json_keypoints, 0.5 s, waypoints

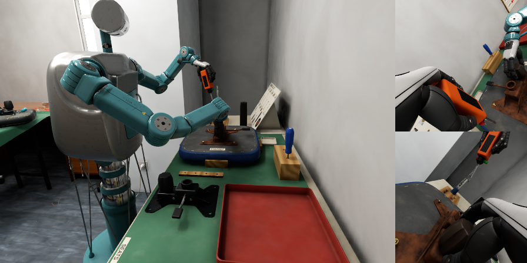R 527 91 133, 4 33 -94, 12 93 34, 61, tips 15 9 124, 24 86 126, 6 84 125. L 475 353 344, 20 -15 -97, -80 55 -25, 36, tips 15 -22 124, 21 -72 126, 4 -73 125. Base. Camera 481 -987 492, -5 95 -32, 100 4 -5
{"right": {"points": [522.4, 50.7, 246.0, 521.8, 52.9, 119.4, 531.8, 128.5, 146.5], "thumb": [15.4, 9.1, 124.3], "index": [23.7, 85.7, 125.6], "middle": [6.1, 84.1, 125.4]}, "left": {"points": [450.6, 370.1, 459.8, 452.8, 367.9, 336.6, 497.5, 337.2, 350.7], "thumb": [15.4, -21.9, 124.2], "index": [21.0, -72.5, 125.6], "middle": [3.8, -73.3, 124.9]}, "base": [0.0, 0.0, 0.000]}

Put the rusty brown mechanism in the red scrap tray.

{"right": {"points": [522.4, 50.4, 245.9, 522.3, 56.6, 120.7, 531.4, 124.3, 145.0], "thumb": [15.4, 8.7, 124.3], "index": [23.7, 77.1, 125.6], "middle": [6.0, 74.5, 125.4]}, "left": {"points": [450.2, 370.0, 460.8, 458.4, 363.8, 339.5, 491.2, 341.2, 349.9], "thumb": [18.5, -51.8, 114.7], "index": [20.3, -50.3, 119.4], "middle": [3.3, -65.6, 123.0]}, "base": [0.0, -0.1, -0.001]}
